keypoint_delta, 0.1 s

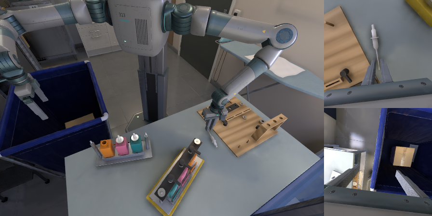R -596 559 504, 0 100 0, -46 0 89, 128. L 305 762 523, 1 100 -5, -98 1 -19, 17. Base. Camera 789, 1 74 67, 100 -1 0

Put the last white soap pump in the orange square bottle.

R500500500 L508475460473500528513499535 B500500500
